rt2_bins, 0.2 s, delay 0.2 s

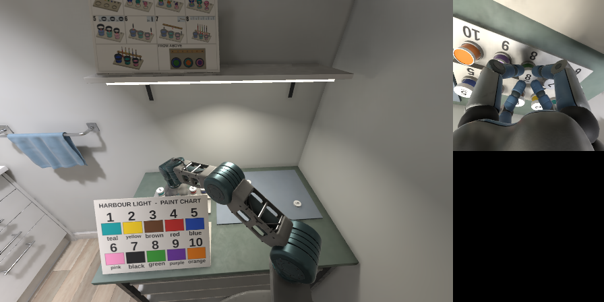R 553 395 862, 13 6 -99, 36 93 10, 25, tips 0 -24 157, 22 0 156, 0 19 155, -21 0 155. Base. Camera 26 161 1565, 81 -1 -59, -2 -100 0

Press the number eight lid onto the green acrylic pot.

0 127 126 137 128 128 128 204 128 124 128 132 128 128 128 131 128 124 128 128 128 128 128
